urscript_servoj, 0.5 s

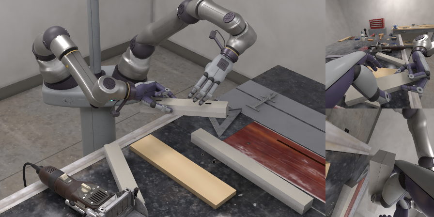R joints -24 61 74 -114 -61 -23, 543 265 1002, 40 87 -30, -92 39 -8, 43, tips 18 21 137, 25 81 138, 5 81 137, -11 28 71. L joints 16 33 46 29 81 -35, 567 348 1074, -13 -49 -86, -92 39 -8, 79, tips 17 -4 137, 27 -99 138, 6 -99 138, -16 -100 134. Camera 1963 20 1934, -83 13 -55, 13 99 4
servoj([-0.4188, 1.0577, 1.2887, -1.9847, -1.0661, -0.3980]) # right
rq_move(150) # right
set_thumb([0.018, 0.021, 0.137]) # right
set_index([0.025, 0.081, 0.138]) # right
set_middle([0.005, 0.081, 0.137]) # right
set_ring([-0.011, 0.028, 0.071]) # right
servoj([0.2792, 0.5800, 0.7959, 0.5047, 1.4067, -0.6061]) # left
rq_move(64) # left
set_thumb([0.017, -0.004, 0.137]) # left
set_index([0.027, -0.099, 0.138]) # left
set_middle([0.006, -0.099, 0.138]) # left
set_ring([-0.016, -0.100, 0.134]) # left

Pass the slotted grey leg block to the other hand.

servoj([-0.4179, 1.0579, 1.2915, -1.9750, -1.0697, -0.4063]) # right
rq_move(186) # right
set_thumb([0.018, 0.060, 0.124]) # right
set_index([0.023, 0.059, 0.132]) # right
set_middle([0.005, 0.062, 0.130]) # right
servoj([0.2762, 0.5709, 0.8712, 0.5077, 1.3523, -0.6287]) # left
rq_move(66) # left
set_thumb([0.017, -0.005, 0.137]) # left
set_index([0.027, -0.097, 0.138]) # left
set_middle([0.005, -0.098, 0.138]) # left
set_ring([-0.016, -0.099, 0.134]) # left
